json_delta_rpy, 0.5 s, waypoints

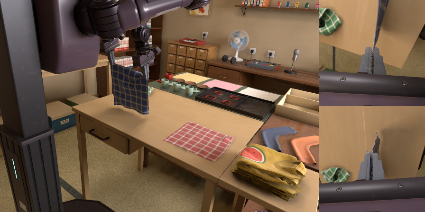R 429 -110 1021, 24 -1 -97, -97 0 -24, 3. L 428 113 1050, 24 0 -97, -97 -8 -24, 2. Base. Camera -447 -755 1332, 78 49 -39, 56 -83 6

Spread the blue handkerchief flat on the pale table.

{"right": {"position": {"x": -2.4, "y": -2.6, "z": 0.8}, "rotation": {"roll": 0.2, "pitch": -0.2, "yaw": 0.0}, "grip": 0.00}, "left": {"position": {"x": -2.4, "y": -2.7, "z": 1.4}, "rotation": {"roll": 0.2, "pitch": -0.2, "yaw": 0.0}, "grip": 0.00}, "base": {"forward": -115.4, "left": -70.1, "turn_left": -1.5}}
